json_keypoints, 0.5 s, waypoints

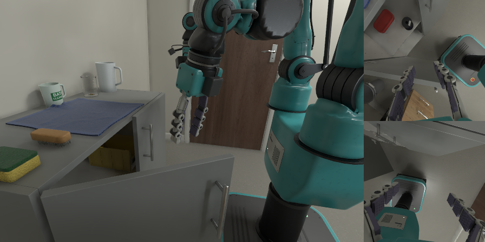R 476 -145 878, 0 0 -100, 0 -100 0, 116. L 413 291 852, 18 -14 -97, -60 -80 0, 50. Camera 354 693 1044, 16 -91 -37, -98 -19 3
{"right": {"points": [476.0, -145.2, 997.7, 475.8, -77.3, 877.7, 475.7, -213.3, 877.7]}, "left": {"points": [391.1, 306.9, 968.6, 392.3, 262.7, 851.7, 434.2, 318.6, 851.9]}}

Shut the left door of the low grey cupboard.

{"right": {"points": [476.1, -145.3, 997.7, 475.9, -77.4, 877.6, 475.9, -213.4, 877.7]}, "left": {"points": [308.7, 351.2, 945.0, 287.4, 320.8, 825.7, 345.8, 359.1, 825.9]}}
